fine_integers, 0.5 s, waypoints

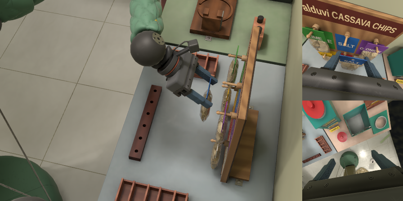R 693 -257 1227, 0 0 -100, 0 -100 0, 110. L 740 342 1015, 79 15 -60, 19 -98 0, 69. Base. Camera 902 -349 1950, -25 52 -81, 90 43 -1
69301,-25678,122694,31401,-4,-25,11000,73954,34212,101478,-27234,-2536,-13655,6910,0,0,0

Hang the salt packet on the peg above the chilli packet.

69401,-25669,122677,31407,0,-34,11000,75557,37610,102379,-27214,-2635,-13615,6812,-7,5,2
